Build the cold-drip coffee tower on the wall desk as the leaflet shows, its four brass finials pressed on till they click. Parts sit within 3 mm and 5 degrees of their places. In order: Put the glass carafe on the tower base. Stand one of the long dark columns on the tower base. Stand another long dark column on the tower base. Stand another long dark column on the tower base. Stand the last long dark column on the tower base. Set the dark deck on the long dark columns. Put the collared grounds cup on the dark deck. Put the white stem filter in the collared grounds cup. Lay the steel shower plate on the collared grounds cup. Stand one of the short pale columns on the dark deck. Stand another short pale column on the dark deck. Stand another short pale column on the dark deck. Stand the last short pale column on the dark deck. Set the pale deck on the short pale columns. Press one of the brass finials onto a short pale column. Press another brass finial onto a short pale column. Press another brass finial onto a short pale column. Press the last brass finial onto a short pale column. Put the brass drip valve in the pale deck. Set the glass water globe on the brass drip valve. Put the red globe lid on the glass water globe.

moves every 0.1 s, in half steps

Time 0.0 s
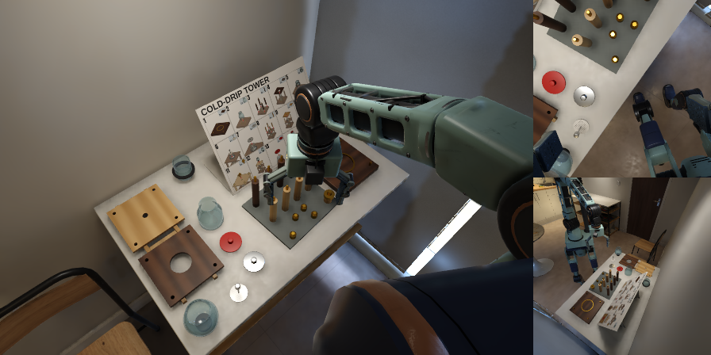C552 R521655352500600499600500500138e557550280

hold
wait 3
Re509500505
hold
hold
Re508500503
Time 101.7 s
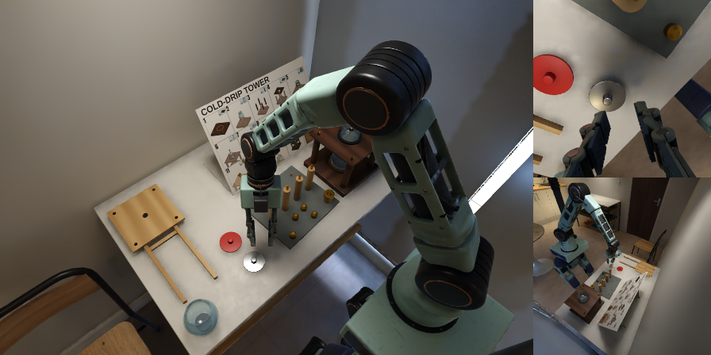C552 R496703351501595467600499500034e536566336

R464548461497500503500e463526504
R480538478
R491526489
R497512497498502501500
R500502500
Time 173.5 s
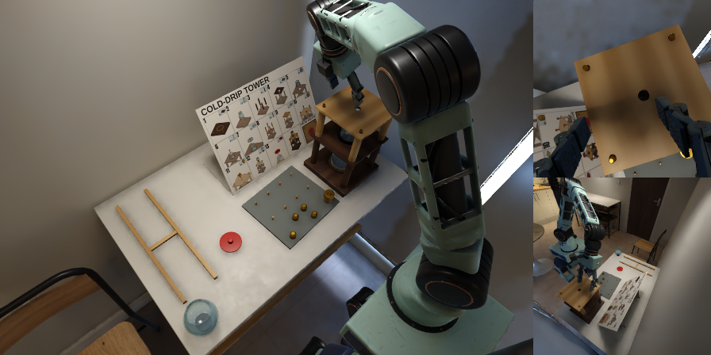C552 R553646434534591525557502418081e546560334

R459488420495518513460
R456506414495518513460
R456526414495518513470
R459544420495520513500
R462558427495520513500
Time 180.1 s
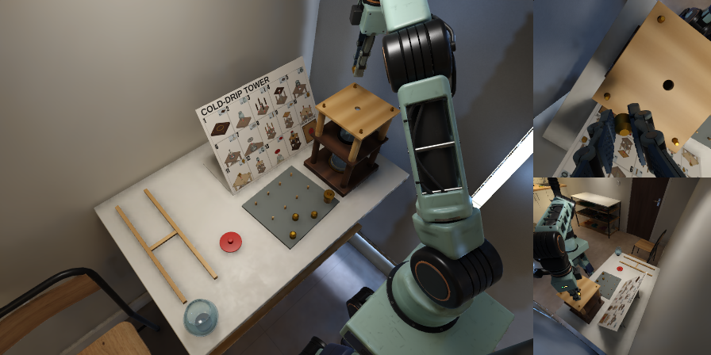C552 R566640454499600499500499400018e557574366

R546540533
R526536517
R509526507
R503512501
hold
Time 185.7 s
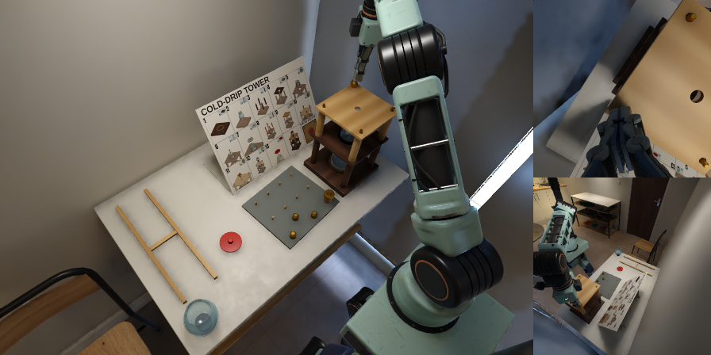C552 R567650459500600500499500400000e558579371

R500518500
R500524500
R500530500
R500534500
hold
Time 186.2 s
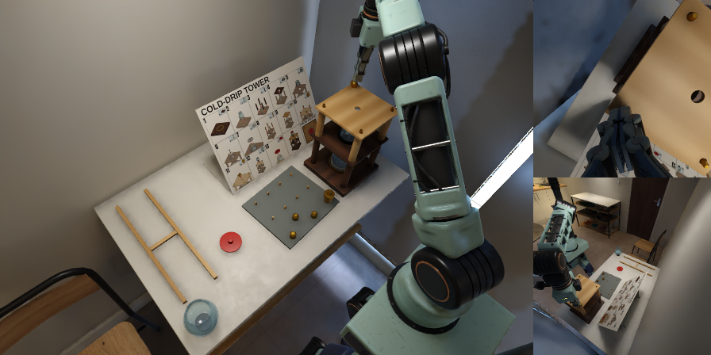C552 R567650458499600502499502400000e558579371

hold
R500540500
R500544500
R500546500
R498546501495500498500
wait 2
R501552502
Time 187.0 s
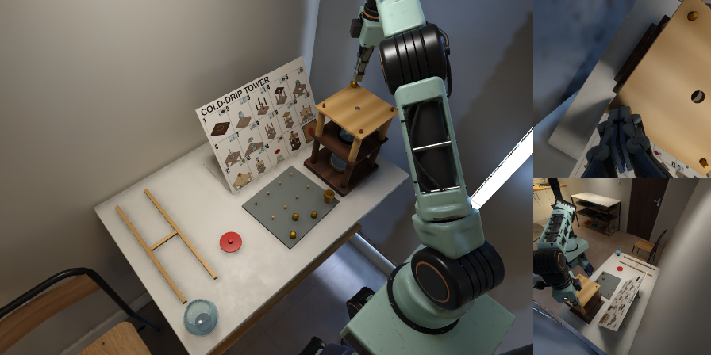C552 R567650458499600502500502400000e558578370

R501556502
hold
hold
R500544500
R500528500
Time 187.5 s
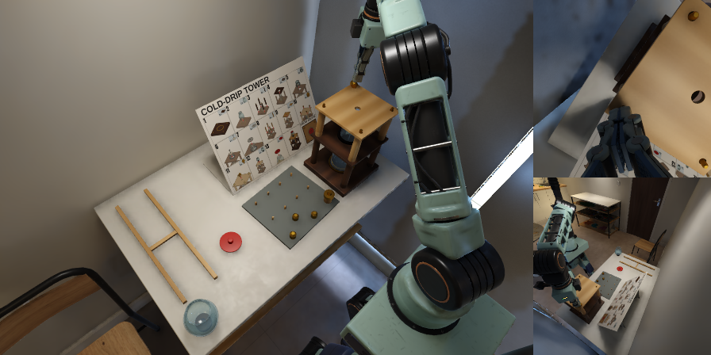C552 R567650458499600502500502400000e558578370

R501512502
R501496502
R500492500
hold
hold
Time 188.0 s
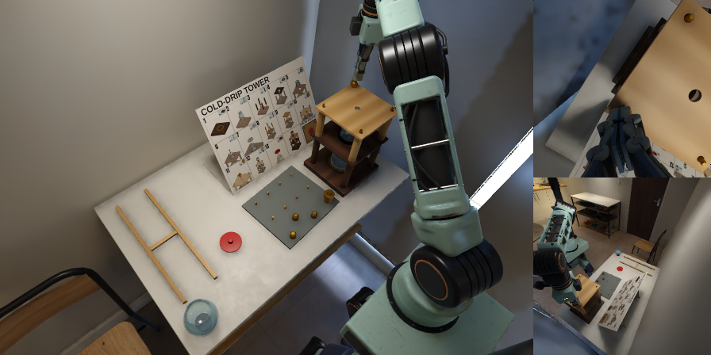C552 R567649458500600500499500400000e558579371

hold
hold
hold
R494496500499500487540
R487494501501500476500
R483496500501500470500
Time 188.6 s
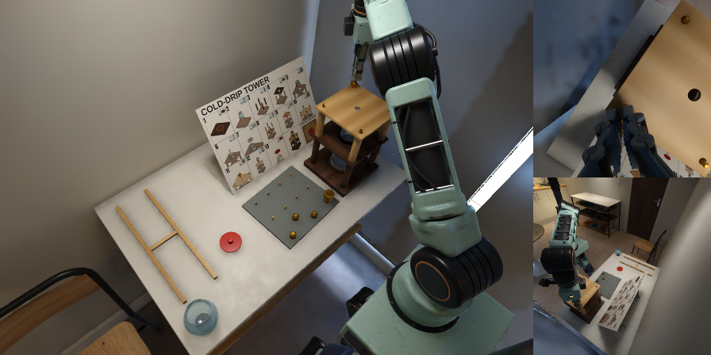C552 R566648458512599500500500400010e555580371

R485498500499500466500
R485502500499500466500
R483504500501500465500
R485504500501500465500
R487508499500500468500
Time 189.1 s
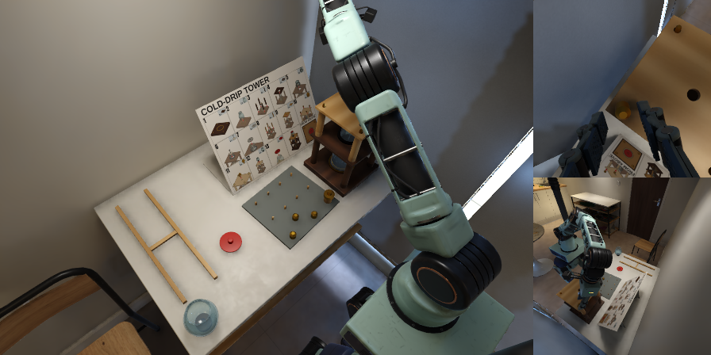C552 R562648458540592500500500400040e542588371

R496512500498500479500
R506516500
R515518500500500500500
R513518499
R506516500
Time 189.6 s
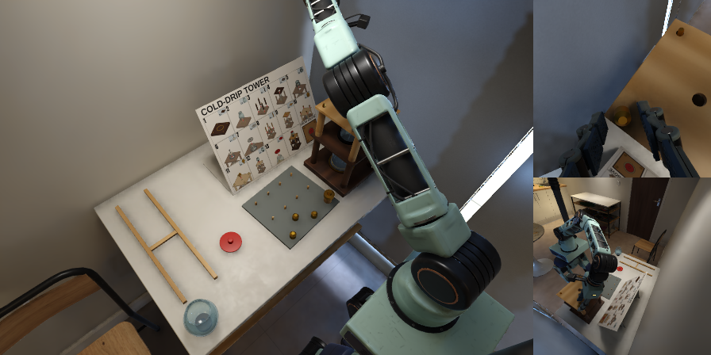C552 R564652458548588500500500400040e538591371

R504510500
R504506500
hold
hold
hold
R500500500500500500469
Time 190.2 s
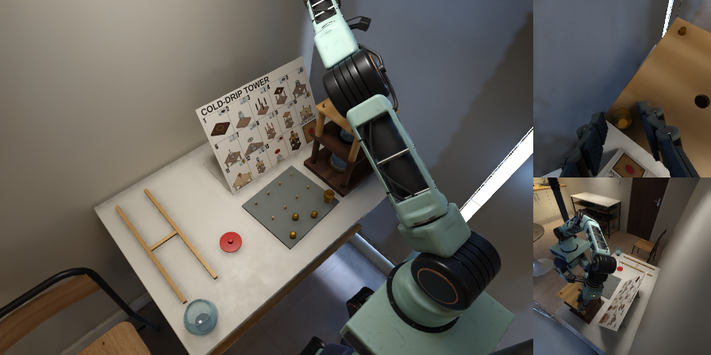C552 R564654458548588500500500400040e538591371

hold
hold
hold
hold
hold
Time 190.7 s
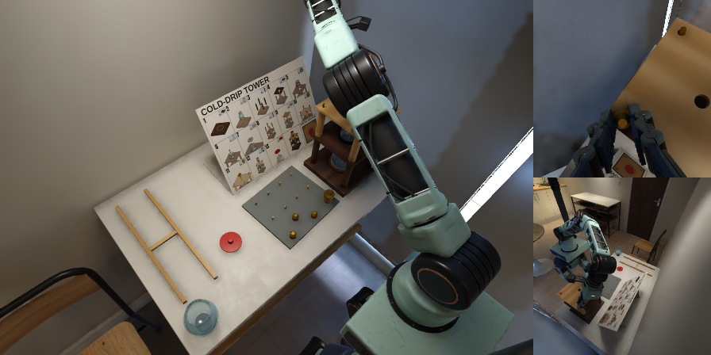C552 R564654458548588500500500400018e538591371

R500500500500500504500
R503498501501500513500
R506498500501500523500
R508496499499500530500
R509496501498500538500
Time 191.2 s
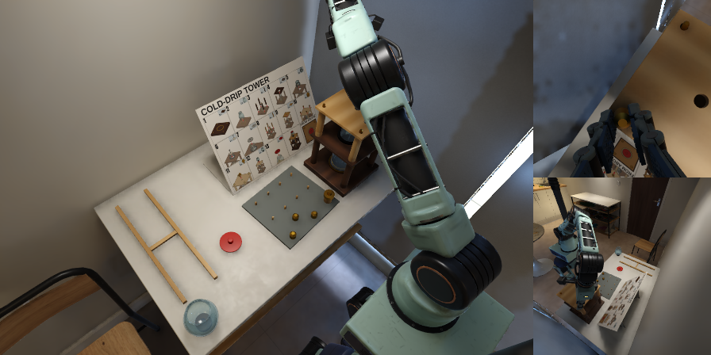C552 R565653458531595499500500400018e544586371

R509498501499500539500
R509498501498500538500
R507498501499500535500
R509500501499500530500
R506500500499500524500
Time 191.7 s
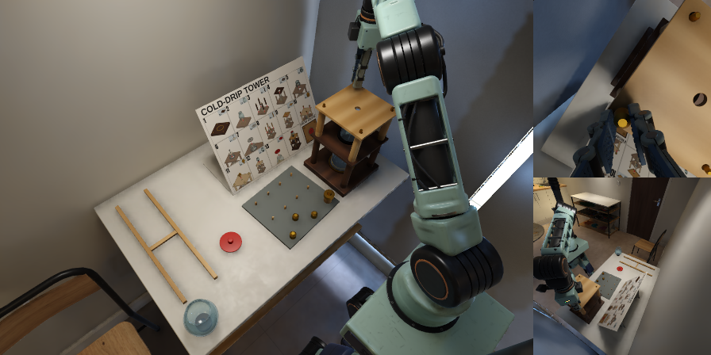C552 R568653458499600498500498400018e558580372

R502498499500500517500
hold
hold
hold
hold
R500502500
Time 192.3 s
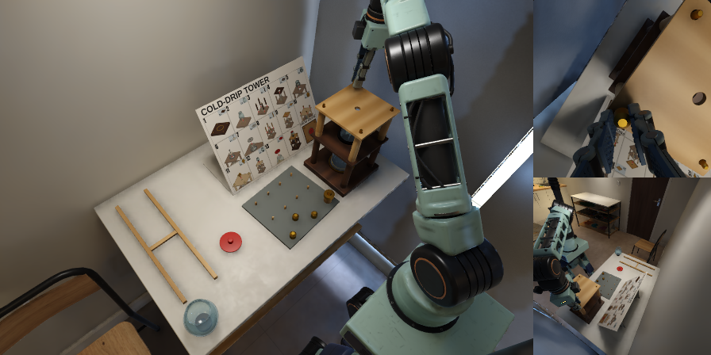C552 R568653458494600499500499400018e561579372

R500504500
R500506500
R500506500
R500506500
R498504501
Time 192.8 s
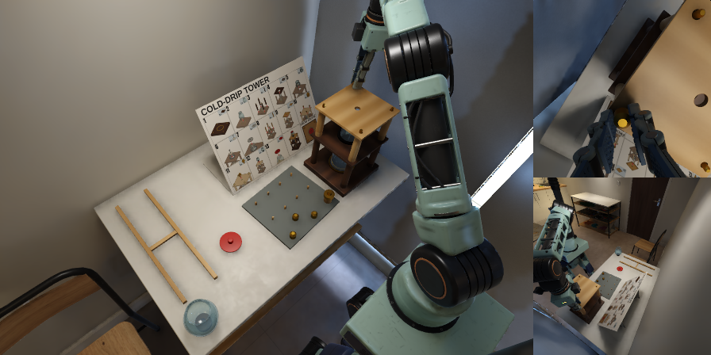C552 R568654458494600499500499400018e561579372

R500506500
R500508500
R500500500
hold
hold
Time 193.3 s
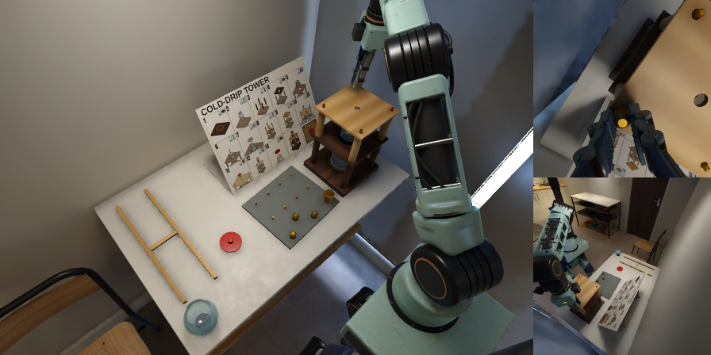C552 R568654458494600499500499400018e561579372

hold
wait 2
R500500500500500500510
R500500500500500500508
hold
hold
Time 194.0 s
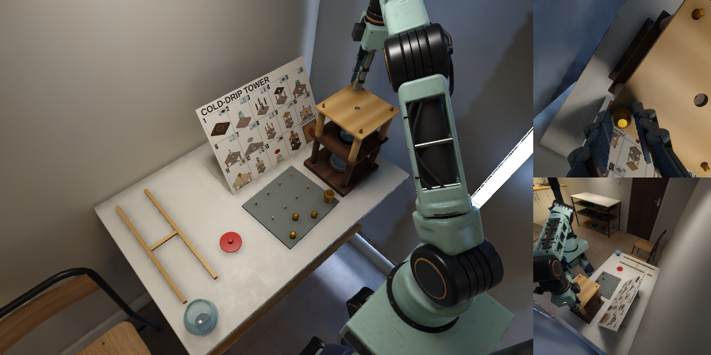C552 R568654458494600499500499400026e561579372

R500498500
R500488500
R500478500
R500480500501500493500
R500488500501500487500
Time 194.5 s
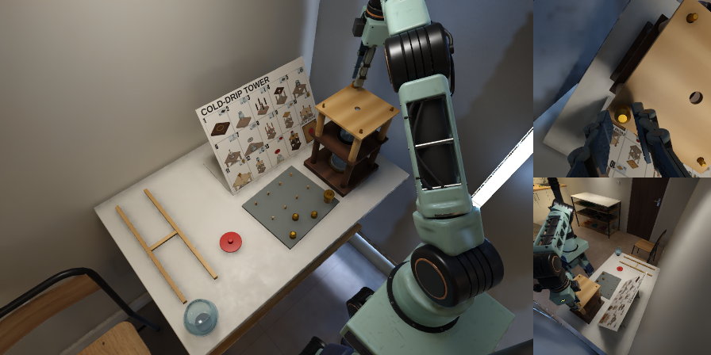C552 R568650458497600499500499400026e561579372

hold
R500498500501500497500
hold
R500500500500500500473
hold
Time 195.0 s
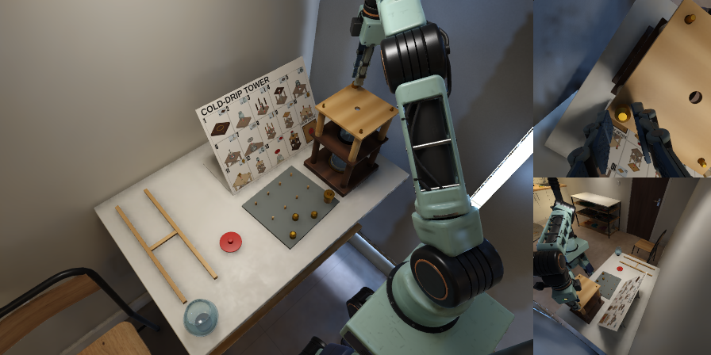C552 R568650458500600500500500400025e559579371

hold
hold
hold
hold
hold
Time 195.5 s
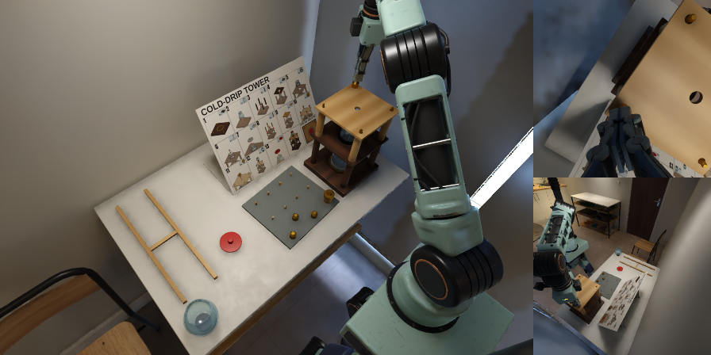C552 R568650458500600500500500400000e559579371

R500506500
R500510500
R499514498
R500516500
R500522500
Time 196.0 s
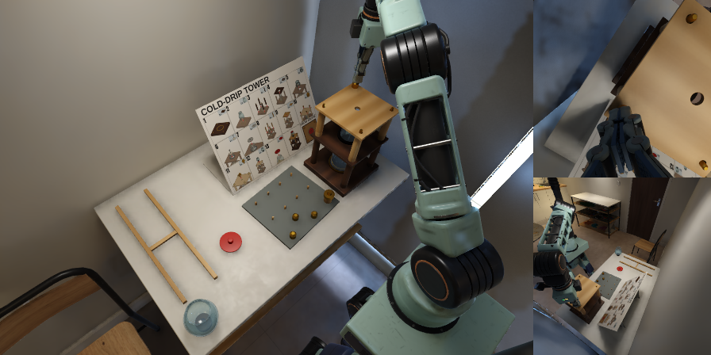C552 R568651458500600500500500400000e559579371

R500526500
R500528500
hold
R499528503497500499500
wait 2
R500534500
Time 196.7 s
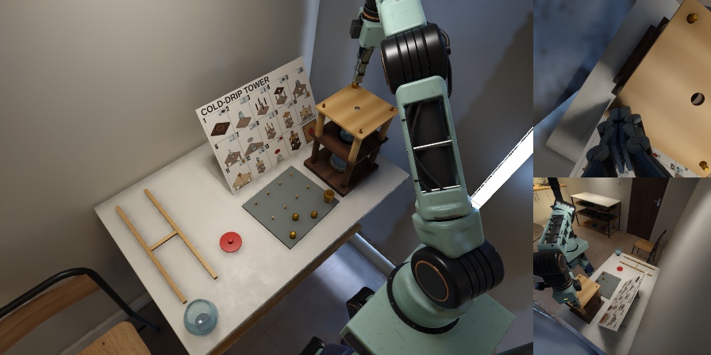C552 R568651458500600501500501400000e559579371

R500540500
hold
R499540503
hold
hold
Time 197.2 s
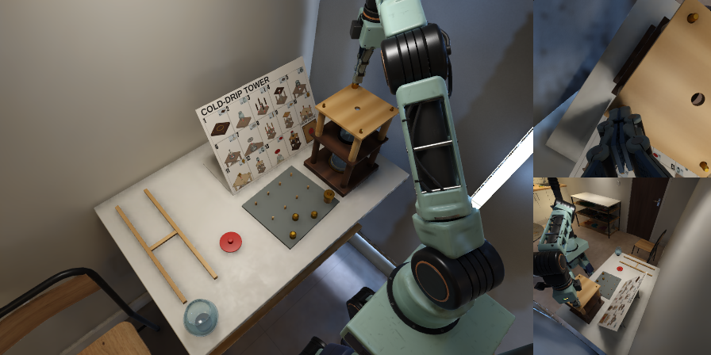C552 R568651458500600501500501400000e559578371

R500506500
R499476498
R496456491
R492450475
R481464454
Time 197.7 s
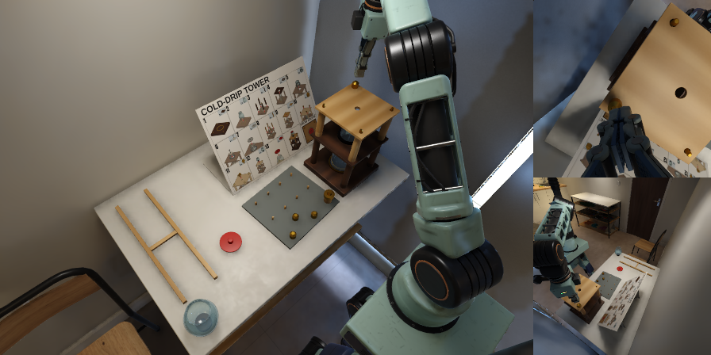C552 R566643455500600500500500400000e559576368

R471478434500500500538
R464488413
R462498401497500499500
R458510398
R459520400
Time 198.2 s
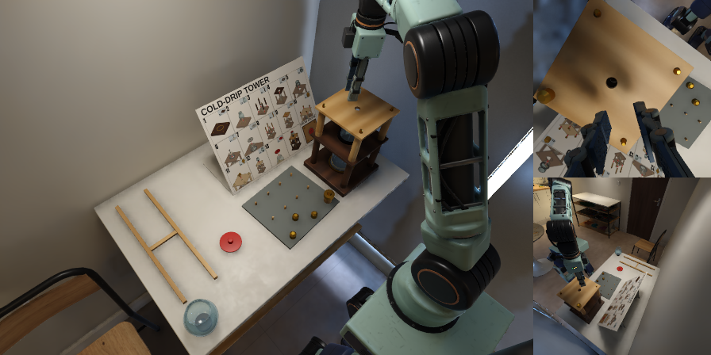C552 R556642430500600500500500400037e557560345

R462530401
R463536403
R462546407
R464556411
R467566419
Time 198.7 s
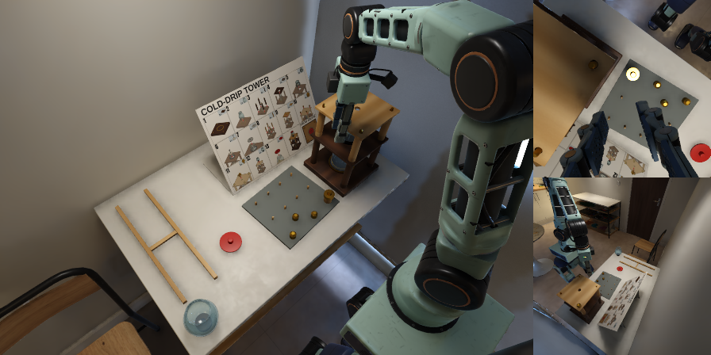C552 R546655404500600500500500400038e564552326

R469574424
R471584434498500501500
R475592443
R481600454498500501500
R485602463
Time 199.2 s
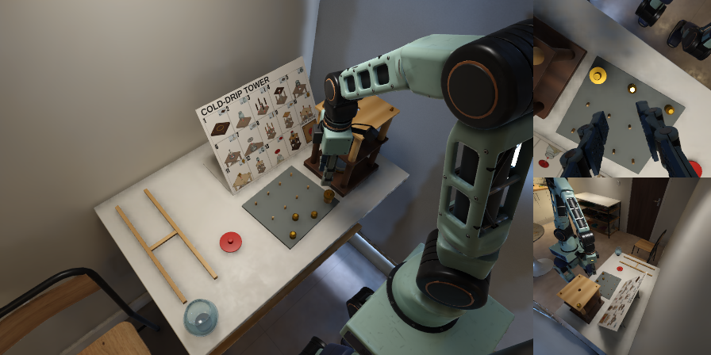C552 R540677389501600499500499400038e561552324

R489606472
R492604480
R497596486
R497584493
R498564496
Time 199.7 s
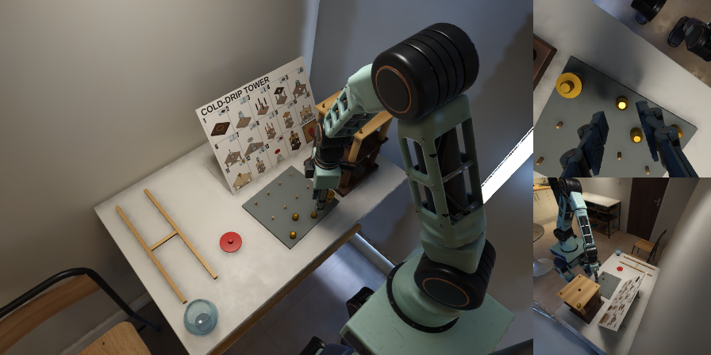C552 R538706384501600498500498400038e546561337

R499542498
R500522500
hold
hold
hold
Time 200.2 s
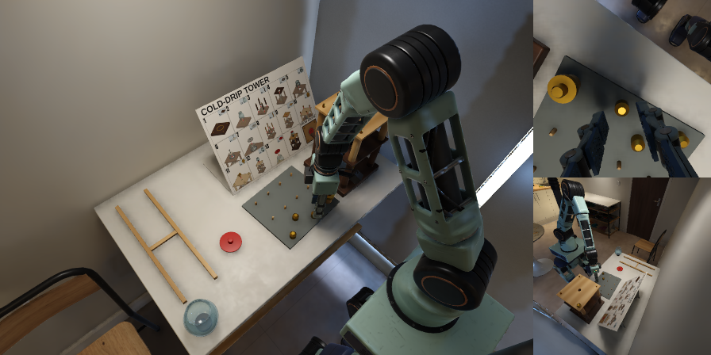C552 R538710384500600499500499400038e544564341

R500510500
R500522500
R500530500
R501534502503500501500
R500530500
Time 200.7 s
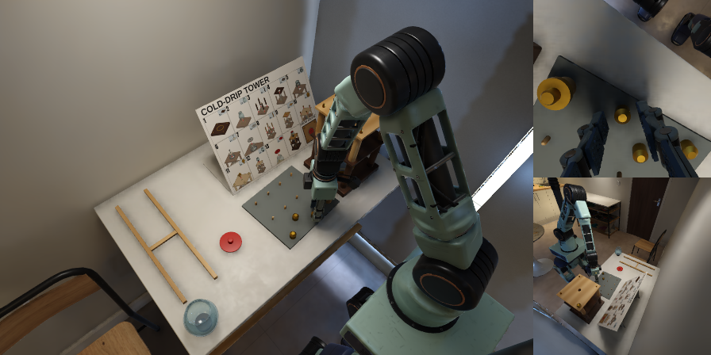C552 R538717384500600500500500400038e542567346

R502522499
R500512500
R500506500
hold
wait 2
R500500500500500500471
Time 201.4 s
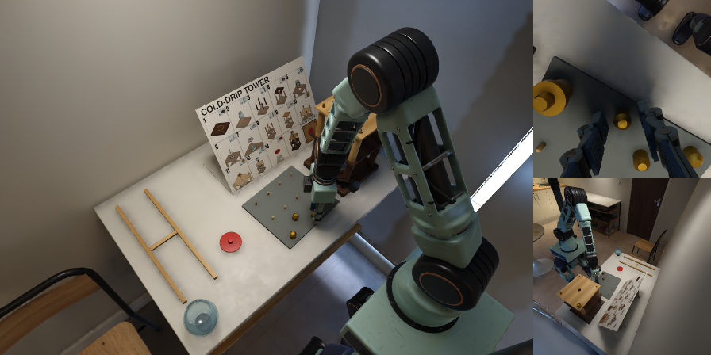C552 R538719384500600500500500400038e542569349

hold
hold
hold
hold
hold
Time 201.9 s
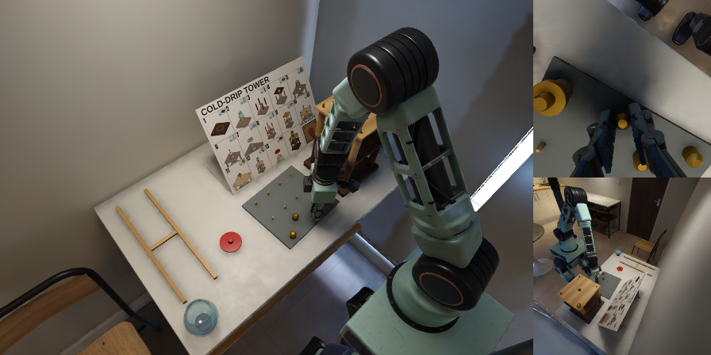C552 R538720384500600500500500400018e542569349

R500492500
R500478500
R497466503
R495460509
R490452517
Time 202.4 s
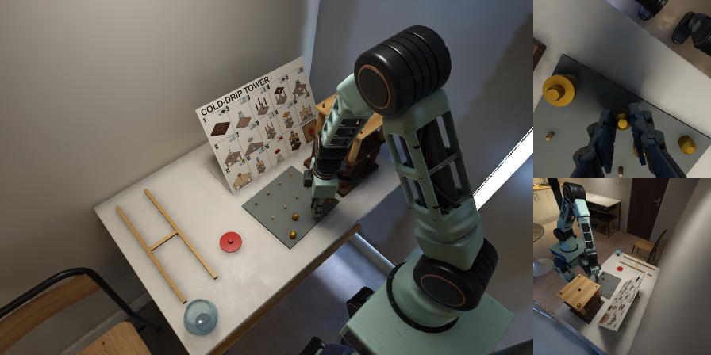C552 R538713385500600500500500400018e543565344

R486438525
R485426532
R484416541
R484412545
R485410549
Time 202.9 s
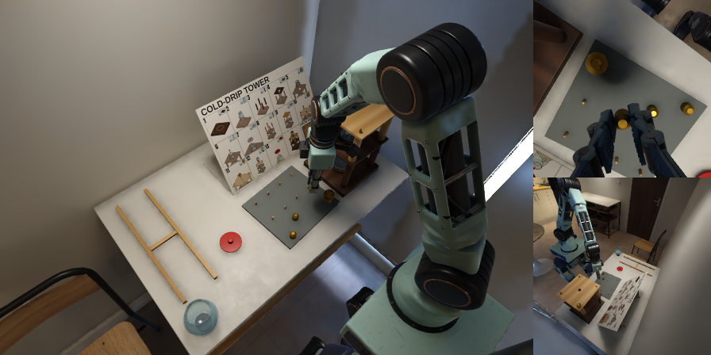C552 R534695393500600500500500400018e548559334

R491412551
R494412554
R497414557
R501416560
R506418562
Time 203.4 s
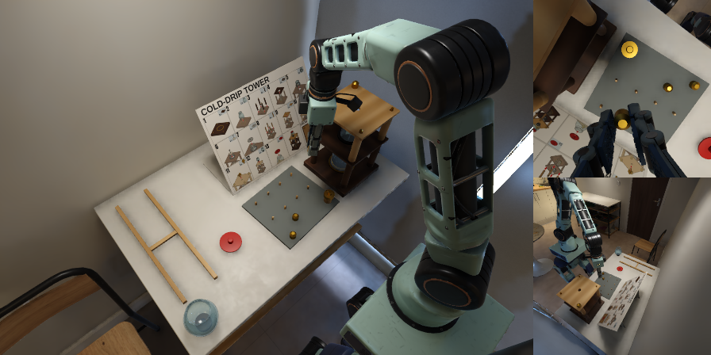C552 R532668409500600500500500400018e551558333

R512420566
R520428570
R528436573
R534446573502500499500
R540462566
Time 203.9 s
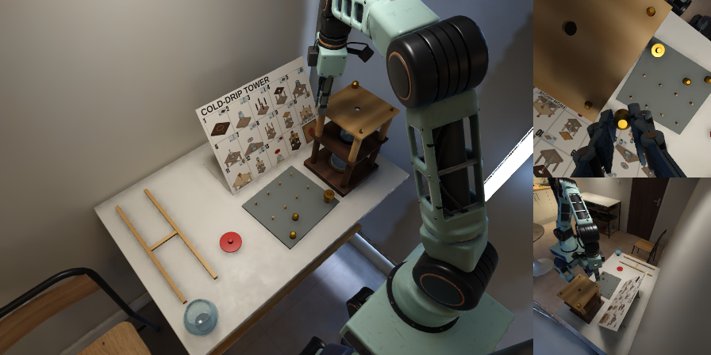C552 R538649428500600500500500400018e551561343

R539482553
R530500537
R517506521
R507504508
hold
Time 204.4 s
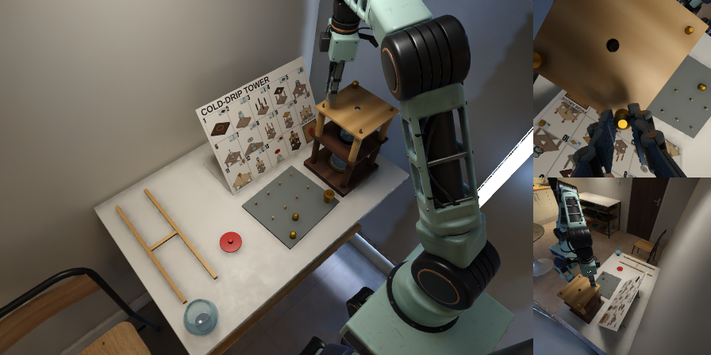C552 R545647437500600500500500400018e552565350

hold
R497502499
R495504498
R491506499
R491508499
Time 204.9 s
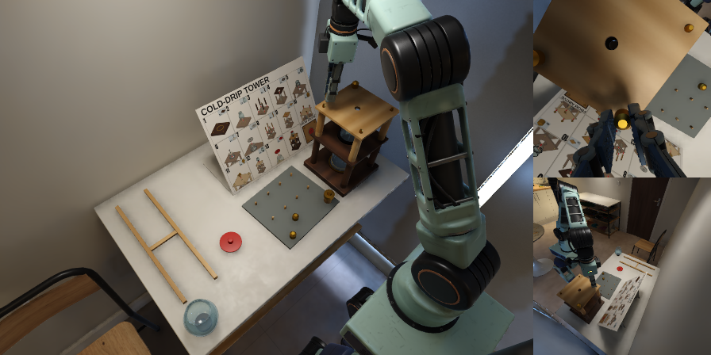C552 R544648436500600500500500400018e551565350

R490508497
R490506497
R491506499
R496510500
R499512498
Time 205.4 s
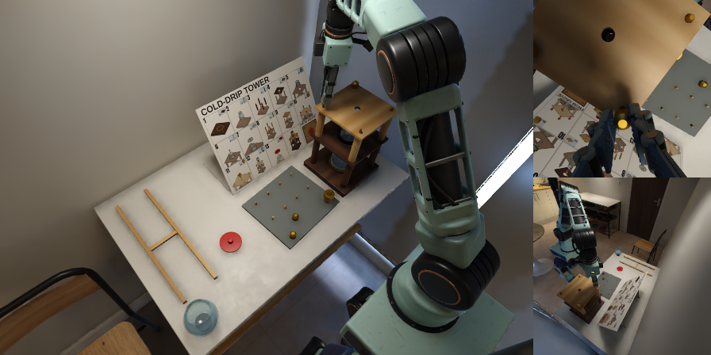C552 R542650436500600500500500400018e550565350

R500510500
R500510500
R500510500
R500510500
R500510500
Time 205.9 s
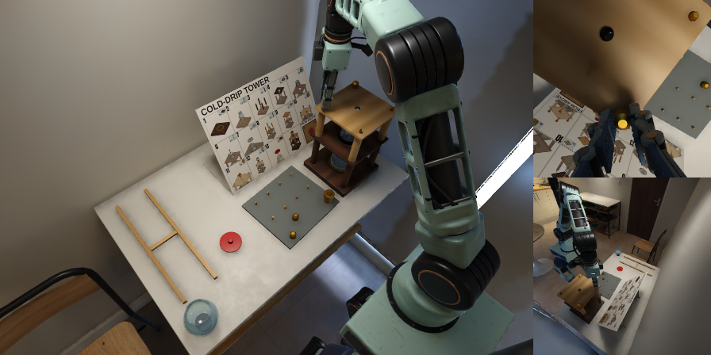C552 R542653436500600500500500400018e550566350

R500508500
R500504500
R500504500
R500504500
R500506500
R500508500
